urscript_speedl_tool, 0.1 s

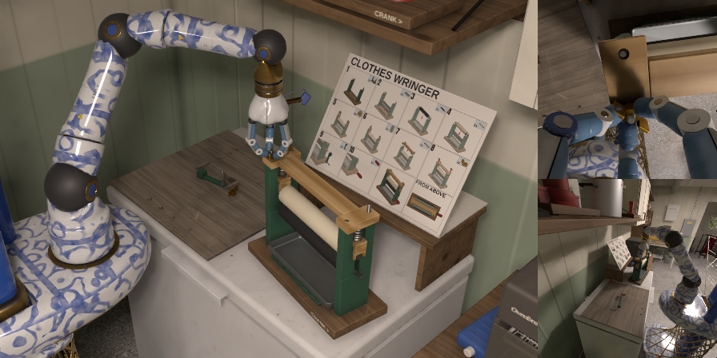R -9 823 1326, -1 100 0, -9 0 -100, 11, tips 0 -13 145, 18 5 147, -7 5 143. Base. Camera 1121, -1 56 83, 100 1 0

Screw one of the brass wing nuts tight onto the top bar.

speedl(in_tool([-0.014, -0.007, 0.010, -0.01, -0.02, -0.12]), a=5)
rq_move(255)
set_thumb([0.000, 0.000, 0.000])
set_index([0.000, 0.000, 0.000])
set_middle([0.000, 0.000, 0.000])
set_base([0.000, 0.000, 0.00])
